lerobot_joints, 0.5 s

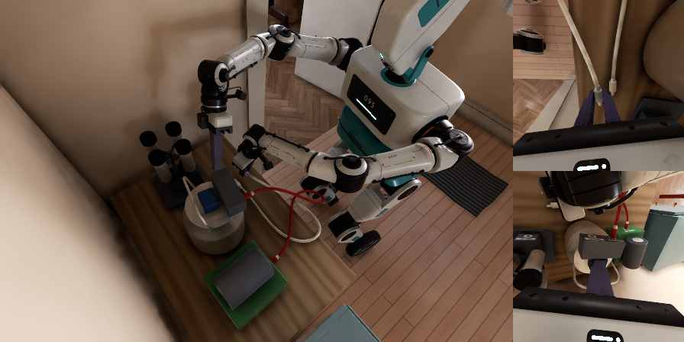R joints 112 8 -101 39 -56 78 -150, 656 -25 306, 23 41 -88, -7 91 40, 0. L joints 91 -7 -100 57 98 -69 -5, 528 -124 60, 7 -21 -97, 93 38 -1, 18. Torso joints 268. Base. Camera 775 473 1023, -25 -50 -83, -90 44 1
{"right_j1.pos": 112.1, "right_j2.pos": 8.1, "right_j3.pos": -101.0, "right_j4.pos": 39.3, "right_j5.pos": -56.4, "right_j6.pos": 77.8, "right_j7.pos": -150.1, "right_grip.pos": 0, "left_j1.pos": 90.8, "left_j2.pos": -6.5, "left_j3.pos": -100.3, "left_j4.pos": 56.7, "left_j5.pos": 98.4, "left_j6.pos": -69.0, "left_j7.pos": -5.4, "left_grip.pos": 14, "t1.pos": 268.5, "forward.pos": 0.0, "left.pos": 0.0, "turn_left.pos": 0.0}

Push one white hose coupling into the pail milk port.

{"right_j1.pos": 110.7, "right_j2.pos": 9.8, "right_j3.pos": -104.2, "right_j4.pos": 44.1, "right_j5.pos": -55.3, "right_j6.pos": 72.9, "right_j7.pos": -148.9, "right_grip.pos": 0, "left_j1.pos": 98.0, "left_j2.pos": 11.2, "left_j3.pos": -94.0, "left_j4.pos": 73.5, "left_j5.pos": 105.9, "left_j6.pos": -67.3, "left_j7.pos": 24.3, "left_grip.pos": 0, "t1.pos": 268.5, "forward.pos": 0.1, "left.pos": 0.0, "turn_left.pos": 0.0}
